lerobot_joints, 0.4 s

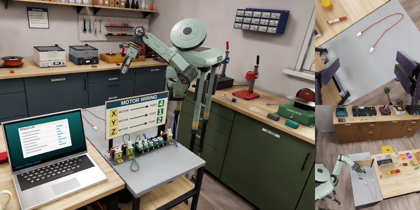R joints -40 124 47 99 62 102 -25, 594 -193 345, 34 -23 -91, -78 -61 -13, 100. Torso joints 618. Base. Camera 1674 669 704, -81 -45 -38, -52 85 9
{"j1.pos": -40.4, "j2.pos": 123.9, "j3.pos": 46.9, "j4.pos": 99.2, "j5.pos": 62.1, "j6.pos": 101.7, "j7.pos": -25.1, "grip.pos": 84, "t1.pos": 618.3, "forward.pos": 0.0, "left.pos": 0.0, "turn_left.pos": 0.0}

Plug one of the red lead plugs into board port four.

{"j1.pos": -40.5, "j2.pos": 123.8, "j3.pos": 46.8, "j4.pos": 99.2, "j5.pos": 62.1, "j6.pos": 101.7, "j7.pos": -25.1, "grip.pos": 84, "t1.pos": 618.3, "forward.pos": -31.8, "left.pos": -58.6, "turn_left.pos": -1.6}
